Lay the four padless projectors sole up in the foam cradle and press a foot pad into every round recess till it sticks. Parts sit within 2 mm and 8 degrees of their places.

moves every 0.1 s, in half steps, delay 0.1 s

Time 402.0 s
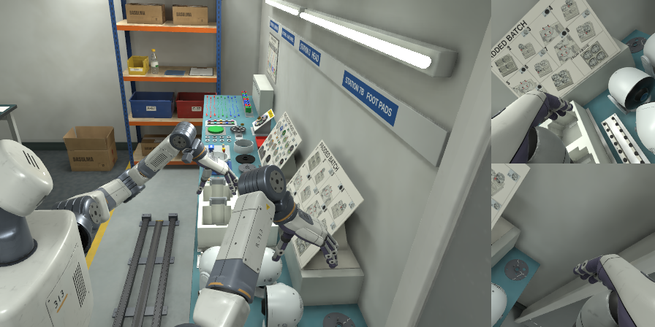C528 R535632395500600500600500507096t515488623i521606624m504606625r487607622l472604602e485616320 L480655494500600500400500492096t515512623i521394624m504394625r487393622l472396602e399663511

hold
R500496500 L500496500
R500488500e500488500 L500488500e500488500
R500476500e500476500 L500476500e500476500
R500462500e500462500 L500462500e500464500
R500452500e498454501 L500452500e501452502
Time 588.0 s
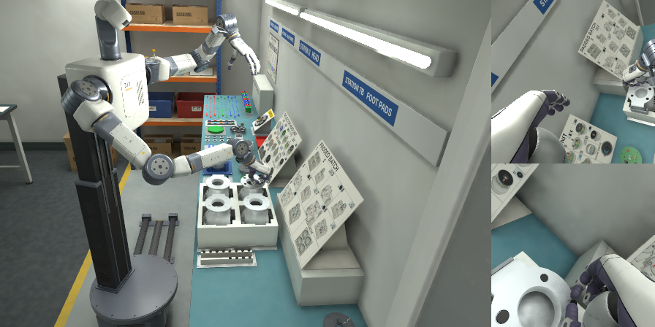C528 R521689563503600501596497526000t517535606i519556608m507544571r490541562l479540557e428645510 L497587640500600500419500559096t515521618i521386619m504385621r487385617l472387596e441591706

R503510500
hold
hold
hold
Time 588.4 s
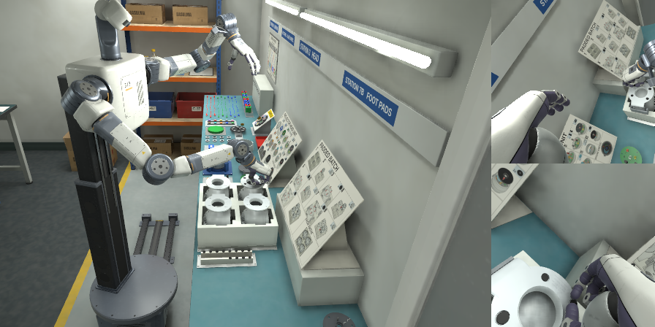C528 R522690563503600501596497526000t517535606i519556608m507544571r490541562l479540557e428645510 L497587640500600500419500559096t515521618i521386619m504385621r487385617l472387596e441591706

Ri500499500
Rt500501500i500499500
Rt500499500i500501500
Rt500496501i500503500
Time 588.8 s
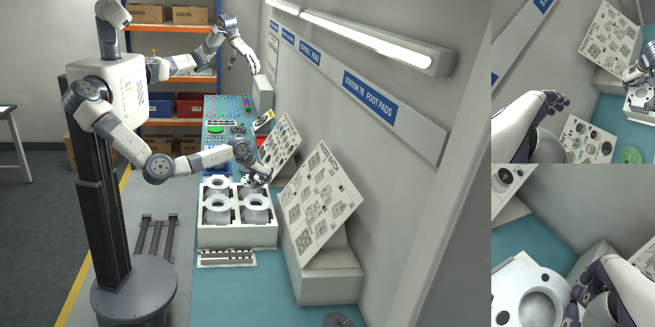C528 R522690563503600501596497526000t517535607i518556608m507544571r490541562l479540557e428645510 L497587640500600500419500559096t515521618i521386619m504385621r487385617l472387596e441591706

Rt500497500
Rt500499500i499504500m500500502r500500502l500500501
Rl500500502
Rm500500502
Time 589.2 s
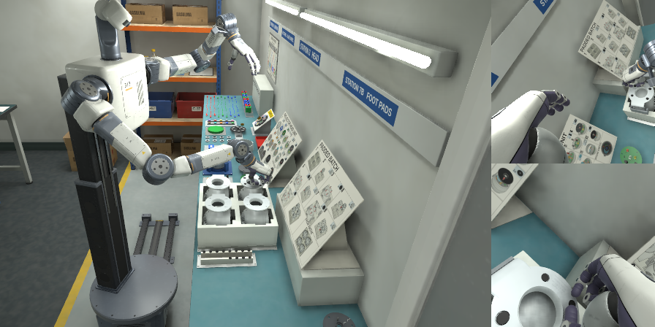C528 R522690563503600501596497526004t517532607i518560608m507544572r490541563l479540557e428645510 L497587640500600500419500559096t515521618i521386619m504385621r487385617l472387596e441591706

Rm500500502r500500502
R500496500l500500501
R500492500
R493486498499500506500r500499501
R485484494496500511500
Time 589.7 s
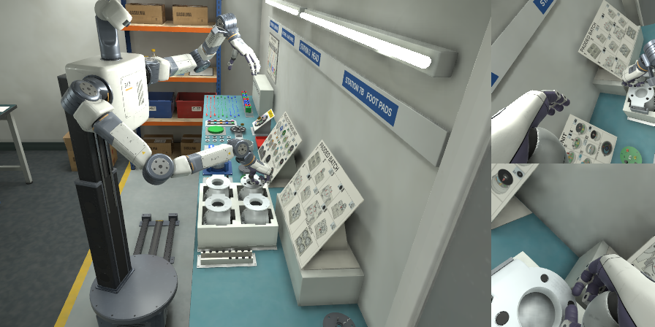C528 R522689563503600501596497526005t517533607i518561608m507543574r490541566l478540559e428645510 L497587640500600500419500559096t515521618i521386619m504385621r487385617l472387596e441591706

R482484494497500513500
R485488494496500511500
R489494496498500507500
hold
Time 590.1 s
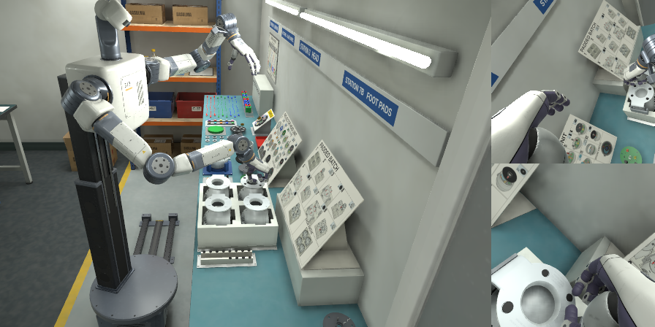C528 R518686562496600499596504526005t517533607i518561608m507543574r491540566l478540559e429644509 L497587640500600500419500559096t515521618i521386619m504385621r487385617l472387596e441591706

hold
hold
R502514499e502498499
R503526497
R503530497
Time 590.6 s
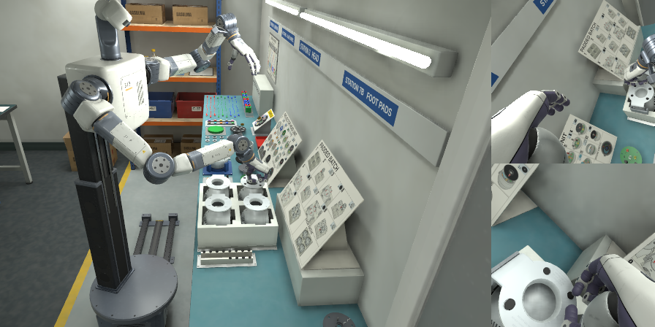C528 R518688562495600498596505526005t517533607i518561608m507543574r491540566l478540559e429643509 L497587640500600500419500559096t515521618i521386619m504385621r487385617l472387596e441591706

R502520499
R500512500
R498508501
hold
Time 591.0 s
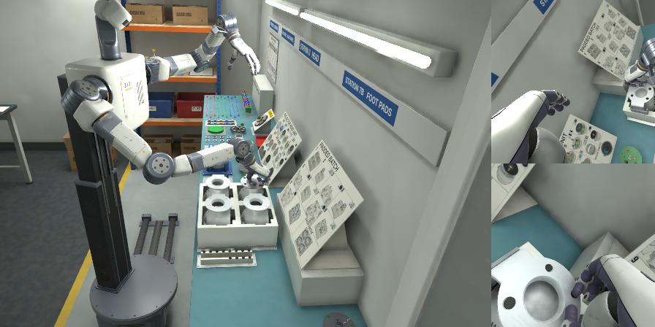C528 R519691562495600499596505526004t517533607i518561607m507543574r491540566l478540559e429644509 L497587640500600500419500559096t515521618i521386619m504385621r487385617l472387596e441591706

hold
hold
R497482500
R495462494
R488454463502500499500
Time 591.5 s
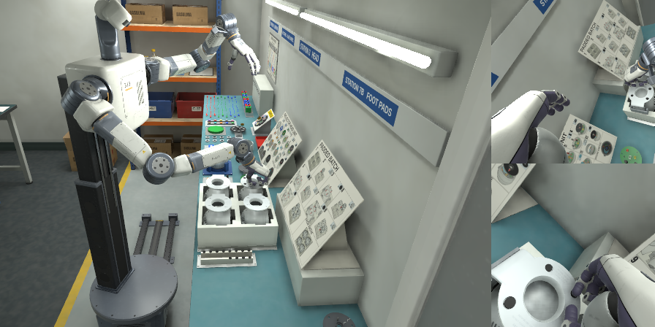C528 R518689562495600499596505526005t517533607i518561608m507544574r491540566l478540559e429644509 L497587640500600500419500559096t515521618i521386619m504385621r487385617l472387596e441591706

R476468427
R465484397500500497500
R461494390502500496500
R460498385502500496500e439504407
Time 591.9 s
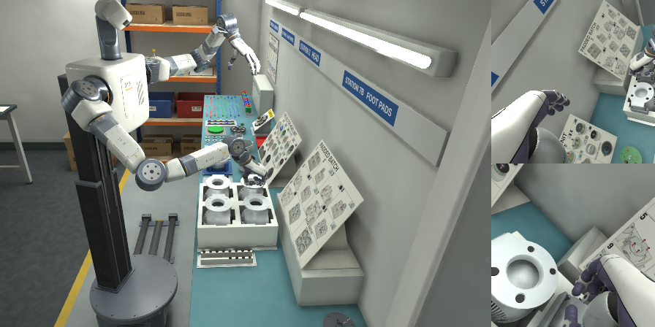C528 R514683548497600499597503526005t517533607i518561608m507544574r491540566l479540559e424644499 L497587640500600499419500559096t515521618i521386619m504385621r487385617l472387596e441591706

R461500387502500496500e438498409
R463498388502500496500
R461500390502500496500
R460498385502500496500
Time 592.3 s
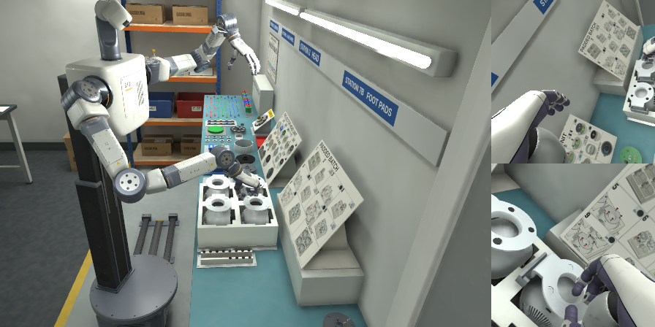C528 R507683529500600500597500526005t517533607i518561608m507544574r491540566l479540559e413645482 L497587640500600500419500559096t515521618i521386619m504385621r487385617l472387596e441592706

R461500387502500496500
R461498387502500496500
R463502388502500496500
R463522396
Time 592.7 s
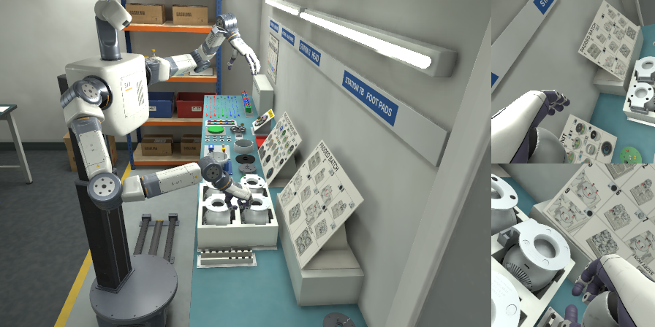C528 R499683505503600501596496526005t517533607i518561608m507544574r491540566l479540559e399642469 L497587640500600499419500559096t515521618i521386619m504385621r487385617l472387596e441592706

R468544407500500497500
R477576434500500497500
R487600459
R496618485
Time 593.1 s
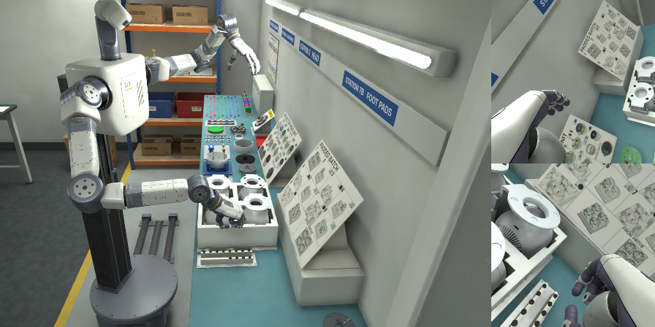C528 R493692489506600502596494526005t517533607i518561608m507544574r491540566l479540559e389640462 L497587640500600500419500559096t515521618i521386619m504385621r487385617l472387596e441592706

R500618497
R500602503
R498578501
R497546500
